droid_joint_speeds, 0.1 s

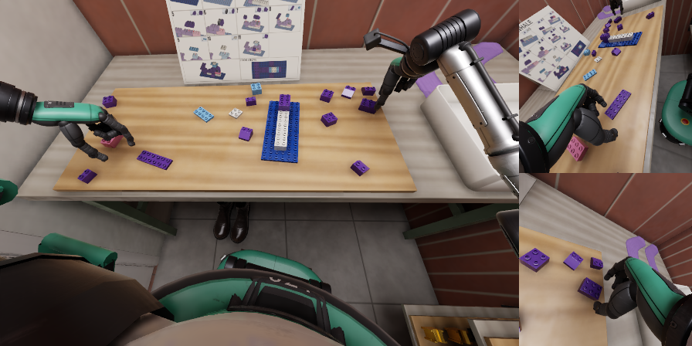R joints 60 29 -41 89 25 -85 46, 645 -185 61, 1 0 -100, 98 -22 1, 32, tips 15 14 124, 15 79 125, 6 43 74, -10 40 66, -21 39 60. L joints 85 121 -87 117 129 -60 -50, 304 432 83, -13 -17 -98, -81 59 0, 32, tips 15 -14 125, 15 -79 126, 6 -43 74, -10 -40 66, -21 -39 60. Torso joints 210. Base. Camera 140 20 421, 46 16 -87, 25 -97 -4

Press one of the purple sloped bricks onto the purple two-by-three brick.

[0.00, 0.01, 0.00, 0.01, 0.00, 0.00, 0.00, 0.67, 0.000, 0.000, 0.000, 0.000, 0.000, 0.000, 0.000, 0.000, 0.000, 0.000, 0.000, 0.000, 0.000, 0.000, 0.000, 0.02, 0.63, -0.13, 0.17, -0.13, 0.43, -0.01, 0.66, 0.000, 0.000, 0.000, 0.000, 0.000, 0.000, 0.000, 0.000, 0.000, 0.000, 0.000, 0.000, 0.000, 0.000, 0.000, 0.000, 0.000, 0.000, 0.00]
